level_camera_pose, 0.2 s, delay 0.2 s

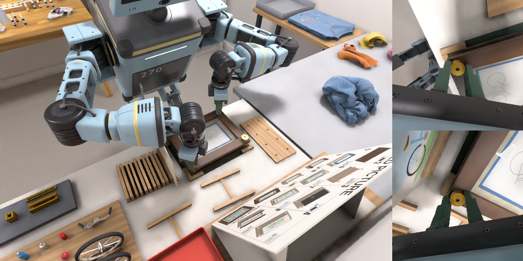R -18 648 427, 0 100 0, 32 0 95, 26. L 83 647 685, 0 100 0, 0 0 -100, 24. Base. Camera 706, -1 75 66, 100 1 0
R495662357500600500532500595026 L521662421500600500500500400024 B500500500

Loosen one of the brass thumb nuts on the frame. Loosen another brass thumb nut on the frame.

R495662357500600501594499535041 L521662421500600500422500437039
